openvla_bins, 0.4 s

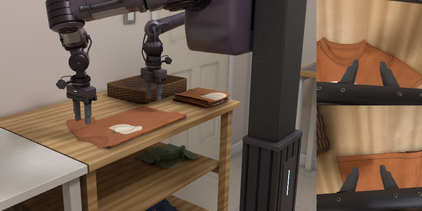R -19 -38 1707, 1 96 29, 75 19 -63, 45. L -268 48 1431, 0 96 29, -75 -19 63, 46. Base. Camera 1341, -1 -96 -29

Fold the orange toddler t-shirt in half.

122 149 140 128 128 127 105 121 149 140 128 128 127 106 128 128 128
